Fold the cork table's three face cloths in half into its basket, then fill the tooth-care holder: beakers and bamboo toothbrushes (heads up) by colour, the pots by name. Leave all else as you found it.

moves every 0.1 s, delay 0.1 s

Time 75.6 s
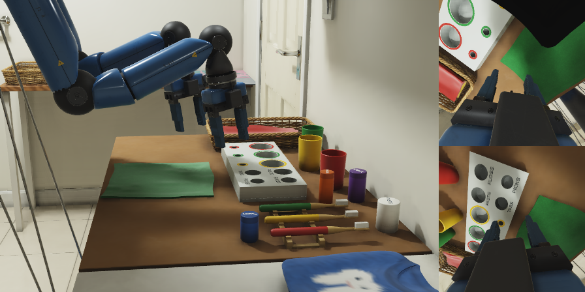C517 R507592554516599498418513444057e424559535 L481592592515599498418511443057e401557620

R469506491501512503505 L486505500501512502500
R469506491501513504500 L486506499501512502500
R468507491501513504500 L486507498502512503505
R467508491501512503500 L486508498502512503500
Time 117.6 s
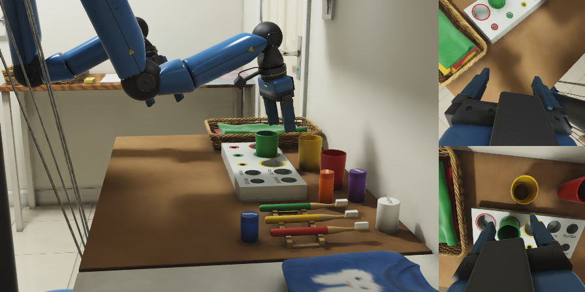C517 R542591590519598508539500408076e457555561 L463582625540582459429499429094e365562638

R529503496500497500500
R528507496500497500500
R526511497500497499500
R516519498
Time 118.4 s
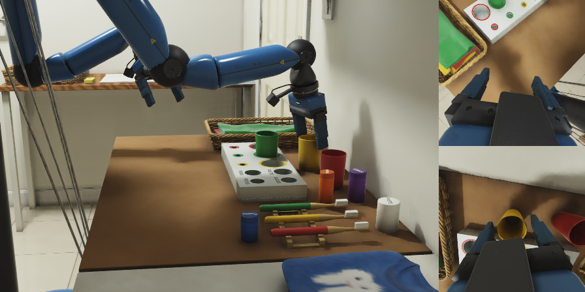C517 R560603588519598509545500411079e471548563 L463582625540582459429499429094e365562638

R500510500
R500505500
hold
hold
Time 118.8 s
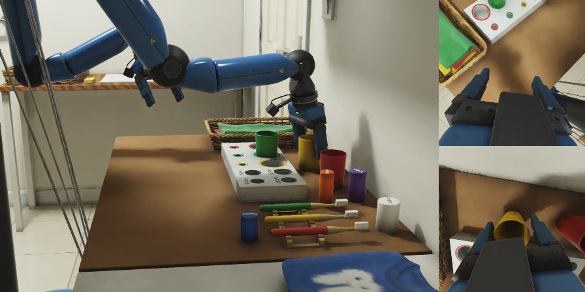C517 R560608588519598509545500410079e471548563 L463582625540582459429499429094e365562638

hold
R500499500500500500495
hold
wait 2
R500500500500500500495
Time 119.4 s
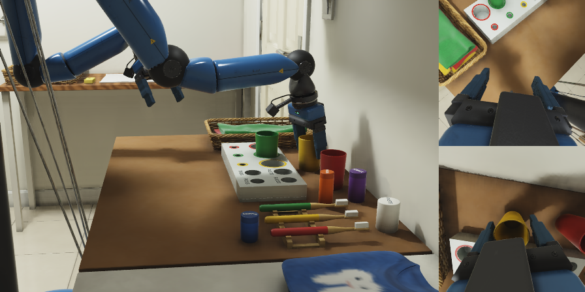C517 R560608588519598509545500410074e471548563 L463582625540582459429499429094e365562638

hold
R500499500500500500495
hold
R500500500500500500495
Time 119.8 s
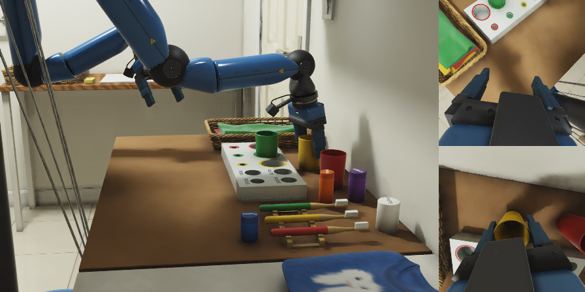C517 R560608588519598509545500410065e471548563 L463582625540582459429499429094e365562638

hold
R499500500500500500495
hold
hold
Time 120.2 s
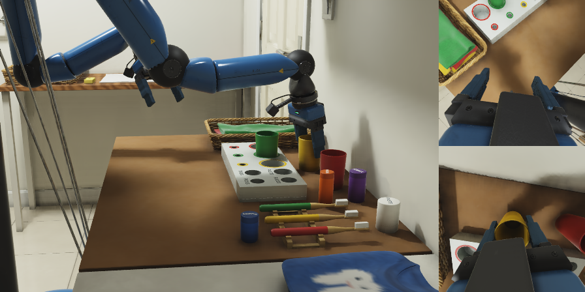C517 R560608588519598509545500410059e471548563 L463582625540582459429499429094e365562638

R500500500500500500505
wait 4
R500496500501499500500
R500492500
R500488499500498501500
R499483497500497501500
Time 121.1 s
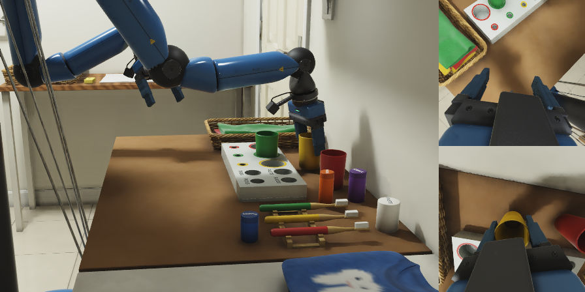C517 R560605588519598510546500411059e471548563 L463582625540582459429499429094e365562638

R496480493500494500500
R493481489500490500500
R488484486500489500500
R484488484500489500500
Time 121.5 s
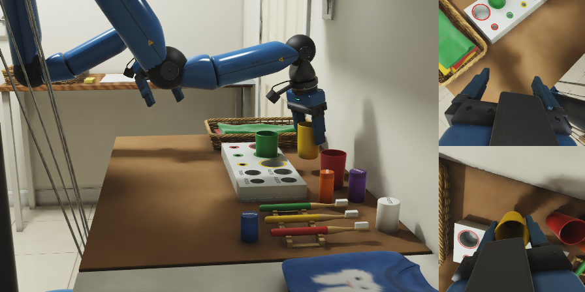C517 R558597585517598512556500417059e470549561 L463582625540582459429499429094e365562638

R482493483500489500500
R480496484500489501500
R479498485500489501500
R478499487500489500500
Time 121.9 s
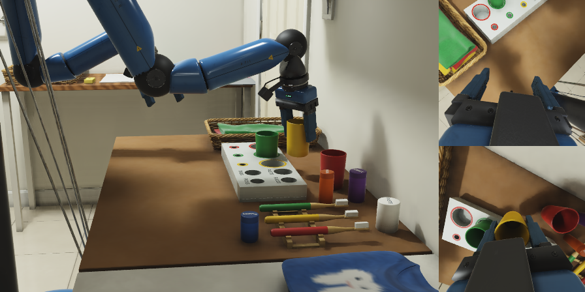C517 R549594577515598515569501427059e464553557 L463582625540582459429499429094e365562638

R476500489500489500500
R476501492499490500500
R479503495500493500500
R482505496500495500500
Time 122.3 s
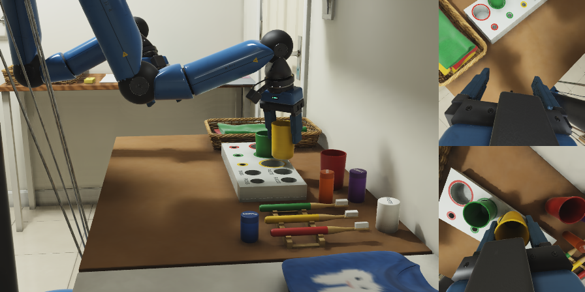C517 R539595573513598517579500439059e456556554 L463582625540582459429499429094e365562638

R487505498
R492504499500499500500
R496502500500499501500
hold
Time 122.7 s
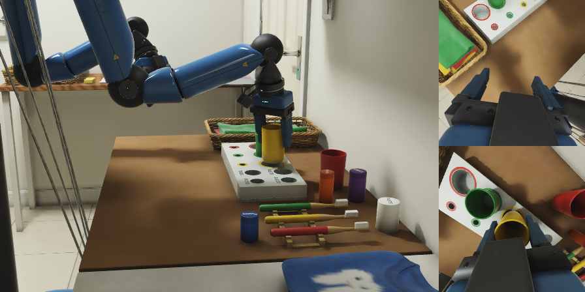C517 R534597572512598517582500442059e450558554 L463582625540582459429499429094e365562638

hold
R500501500
R500503499
R500504499
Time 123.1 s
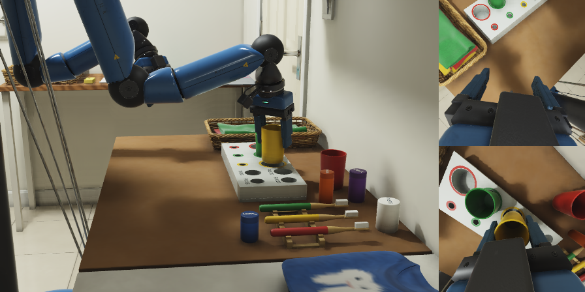C517 R534597572511598517582501443059e450558554 L463582625540582459429499429094e365562638

R500504500
R500505500
R500505500
R500505500
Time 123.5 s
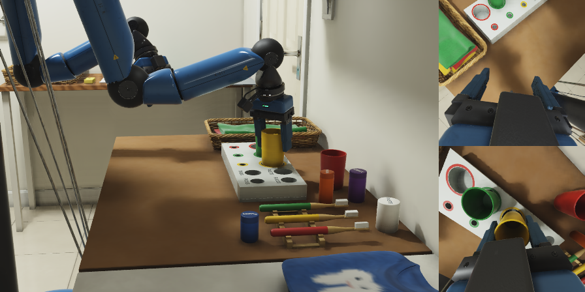C517 R534599572511598517582501443059e450558553 L463582625540582459429499429094e365562638

R499504500
R499504500
R500505500
R500505500
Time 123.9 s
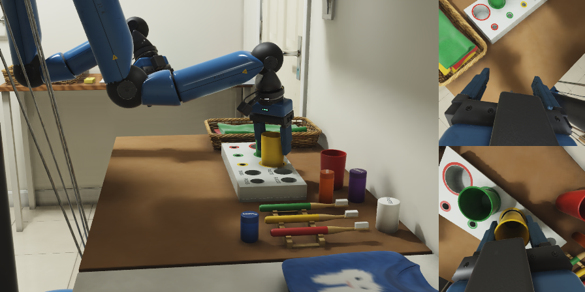C517 R534602572511598517582501443059e449558553 L463582625540582459429499429094e365562638

R500504500
R500505500
R499505499
R499505499
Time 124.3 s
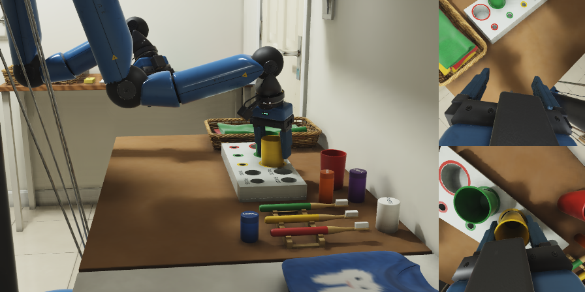C517 R534604572511598518582501443059e449559553 L463582625540582459429499429094e365562638

R500505500
R500505500
R500504499
R500505499
